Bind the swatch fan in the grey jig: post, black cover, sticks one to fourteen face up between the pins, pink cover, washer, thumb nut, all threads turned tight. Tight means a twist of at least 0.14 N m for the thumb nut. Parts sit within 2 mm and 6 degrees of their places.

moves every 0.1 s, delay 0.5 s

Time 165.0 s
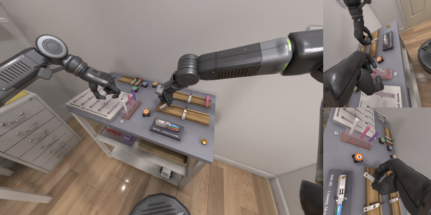C545 R508588345514599500443508582011t515534624i523560625m507560625r490540563l479539557e586515297 L445578340506600500400506494013t517473606i518433607m507457574r491460566l479461559e384551276 E492538

R500500479494532493500
R500500479493531494500e477506507
R500501481493529496500e486515513
R501501484493523497500e495521516
R501500489495517498500
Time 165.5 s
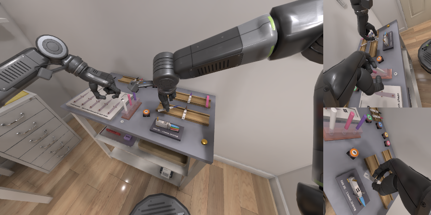C545 R507586335523596484494518598011t514534624i523560625m507560625r490540562l479540556e569503296 L445578340506600500400506494013t517473606i518433607m507457574r491460566l479461559e384551276 E492538

R502500493497509499500
R501499497
hold
hold
hold
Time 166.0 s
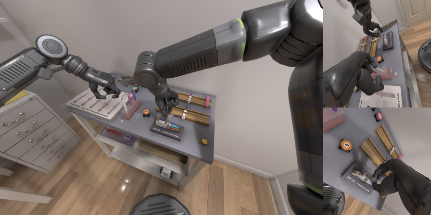C545 R506587325518591464539527588011t514534624i523560625m507560625r490540562l479540556e560506299 L445578340506600500400506494013t517473606i518433607m507457574r491460566l479461559e384551276 E492538

R497500500500502499500
R494501500501503498500
R494502500
R497503500e496509506
R500504500e501512508
R501504500e503511507
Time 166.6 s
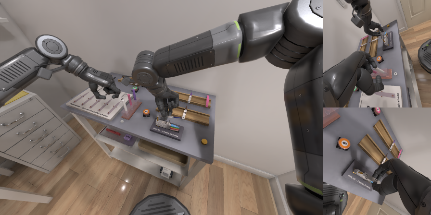C545 R506587324517591461543528585011t514534624i523560625m507560625r490540562l479540556e559508300 L445578340506600500400506494013t517473606i518433607m507457574r491460566l479461559e384551276 E492538

R501504500500501500500e501508505
R501503499t501502500
R500503500500502500500
R500503500500502500500
R500504500500503500500
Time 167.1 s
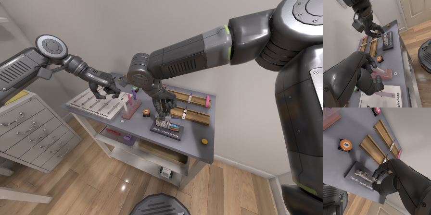C545 R504588325518591462546527584011t514534624i523560625m507560625r490540562l479540556e557510302 L445578340506600500400506494013t517473606i518433607m507457574r491460566l479461559e384551276 E492538

R501504500
R501503499501501501500
R502501498503499502500
R503501497509498505500
R504501496514496508500
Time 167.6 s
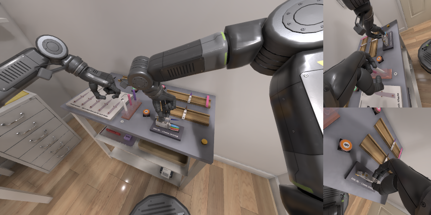C545 R504590325517591461548527583011t514534624i523560625m507560625r490540562l479540556e556513304 L445578340506600500400506494013t517473606i518433607m507457574r491460566l479461559e384551276 E492538

R505503496515496511500
R505504496513497512500
R504504497510498510500
R503503497507497507500
R501502498505497504500e507498498
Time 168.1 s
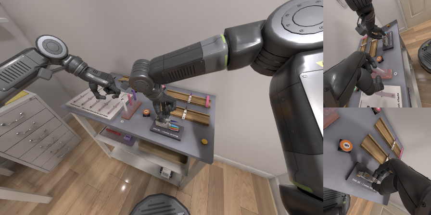C545 R504592325514593465548524584011t514534624i523560625m507560625r490540562l479540556e557512303 L445578340506600500400506494013t517473606i518433607m507457574r491460566l479461559e384551276 E492538

R501502499504497502500
R501502499506497500500
R501502498508498498500
R500502497511499496500
R499503497511501495500
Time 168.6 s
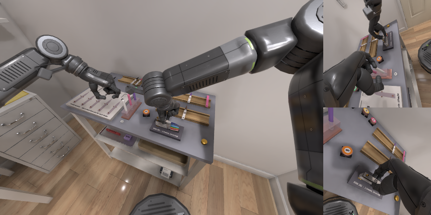C545 R505594324501599484540514590011t515534624i523560625m507560625r490540562l479540556e566511301 L445578340506600500400506494013t517473606i518433607m507457574r491460566l479461559e384551276 E492538

R500504497508501497500
R501504498
R502502499501500501500
hold
hold
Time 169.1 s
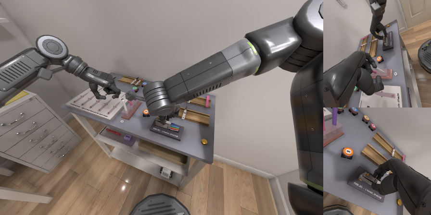C545 R505596324503600497537501593011t515534624i523560625m507560625r490540562l479540556e562509301 L445578340506600500400506494013t517473606i518433607m507457574r491460566l479461559e384551276 E492538

hold
Rt500501500
hold
Rt500499500i500501500m500501500
Rt500499500i500502500m500502500
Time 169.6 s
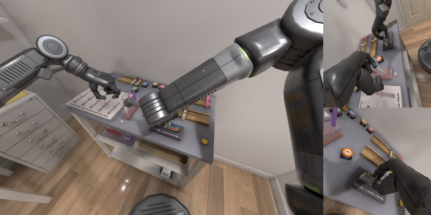C545 R505597324504600503538496593011t515534624i523560625m507560625r490540562l479540556e560509301 L445578340506600500400506494013t517473606i518433607m507457574r491460566l479461559e384551276 E492538

Rt500499500
Rt500498500
R501498500r500500502l500500501
R503492502500498500500l500500502
R505485505500495500500i500501500r500500502l500499502e513492493
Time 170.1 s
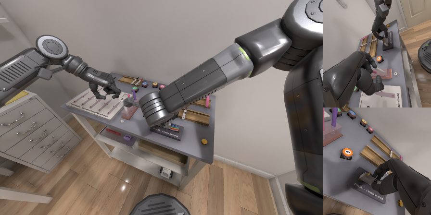C545 R505597324504600503537496593012t515534624i523560625m507561625r490540562l479540556e561509301 L445578340506600500400506494013t517473606i518433607m507457574r491460566l479461559e384551276 E492538

R512480513500488500500r500500502l500500501e530492490
R520479523500480501500l500500501e547497488
R527484532500473501500
R530490536500469501500
R531500538500467501500l501499501e565531490
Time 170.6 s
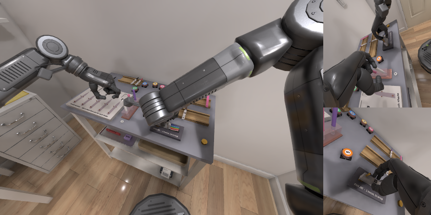C545 R505597325504600502537496593016t514531624i523562625m507562625r491540564l478540557e561509301 L445578340506600500400506494013t517473606i518433607m507457574r491460566l479461559e384551276 E492538

R531505539501466501500e561539490
R531510539501466501500e554545491
R531511538500467500500e543544492
R529511535500469500500e529535494
R527510534500470501500
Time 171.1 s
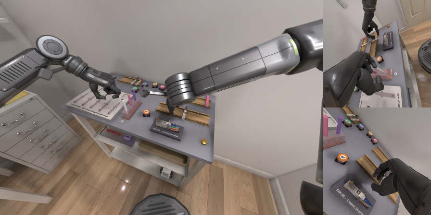C545 R513589336502600503505497600016t514531624i523563625m507562625r491540566l478540559e583509295 L445578340506600500400506494013t517473606i518433607m507457574r491460566l479461559e384551276 E492538

R525509533501471501500e511527501
R525510532501472500500e507539507 Le501501502
R525510533501471500500e501543511
R527510534500470500500e492540515
R526510533500470501500
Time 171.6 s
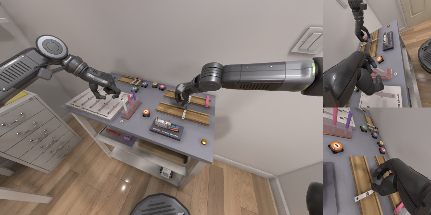C545 R529594355500600502449498586016t514531624i523563625m507562625r491540566l479539560e607529290 L445578340505600500400505494013t517473606i518433607m507457574r491460566l479461559e384551276 E492538

R520508525500476501500
R513505517501483500500
R506501508
R503499503501497499500
hold
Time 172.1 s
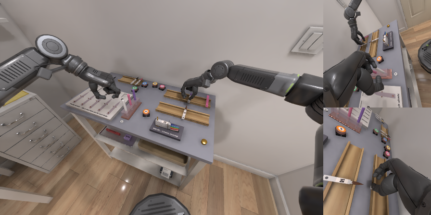C545 R540598370498600502419497559016t514531624i523563625m507562625r491540566l479539560e607544294 L445577340505600500400506494013t517473606i518433607m507457574r491460566l479461559e384551276 E492538

R500499499
R500499499500500500500
hold
R500500499
R499505498
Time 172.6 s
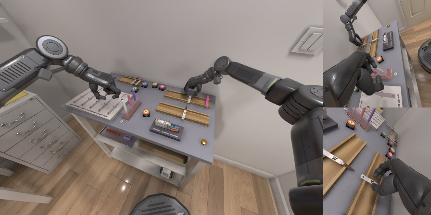C545 R546601378497600501407497537016t514531624i523563625m507562625r491540566l479539560e601550300 L445578339505600500400505494013t517473606i518433607m507457574r491460566l479461559e384551276 E492538

R499510498
R499511498
R499509499
R499506499
R500504499t501504500i500497500m500497500
R500501499t501505500i500496500m500496500
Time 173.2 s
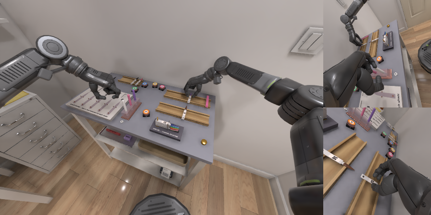C545 R546602378497600501407497537016t514531624i523563625m507562625r491540566l479539560e601551300 L445578340505600500400505494013t517473606i518433607m507457574r491460566l479461559e384551276 E492538

Ri500496500m500496500
Rt500499500i500495500m500501500
Rt500503499i500499500m500499500r499500499l500500499
Rt500504499r499500498l500501498
R500498499t501505499
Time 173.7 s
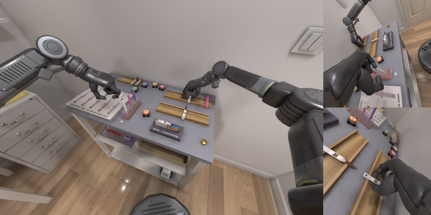C545 R546607377497600501407497537015t515532624i523562625m507562625r491540566l479539560e601553300 L445578340505600500400505494013t517473606i518433607m507457574r491460566l479461559e384551276 E492538

R500493499r500501498l500500498
R500488499
R500483499
R499481497500501500500e500489500
R495478492501506499500
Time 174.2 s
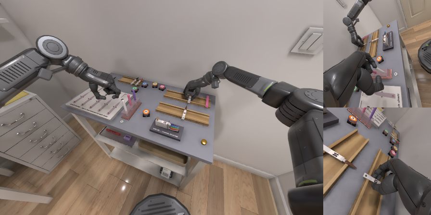C545 R546607377497600501407497537011t515534624i524560626m507560625r490540565l479539559e601553300 L445578340505600500400505494013t517473606i518433607m507457574r491460566l479461559e384551276 E492538

R489475485501512497500
R481467475502521494500
R476463467502527492500
R472469463502531492500
R471481462500532492500t500503499i500498499m499498499r500500499e492458493
